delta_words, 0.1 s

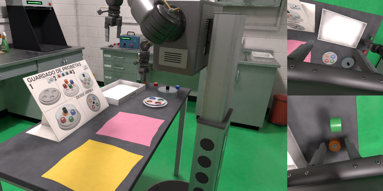R 15 508 1638, 0 100 0, 37 0 93, 50. L -174 148 1321, -7 99 12, 43 -8 90, 110. Base. Camera 532, 1 36 93, 100 -3 0

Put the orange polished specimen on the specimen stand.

R right 0 close 32 L right 1 up 1 near 1 tipaway 0
